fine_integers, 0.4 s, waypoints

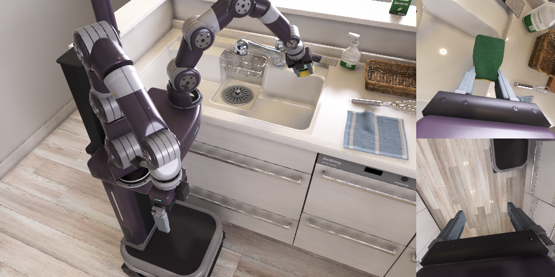R 266 -316 1051, 0 0 -100, 0 100 0, 94. L 439 549 948, 29 40 -87, 92 14 37, 43. Base. Camera 556 -720 1781, -29 65 -71, 93 38 -4
26578,-31587,105073,2,-31393,10,9400,43926,54918,94781,-18802,-23595,-7970,4328,0,0,0

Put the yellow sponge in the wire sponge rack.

26556,-31606,105078,2,-31404,0,9400,37647,50893,95457,-15783,-27079,-7041,4164,-20,-2,-1
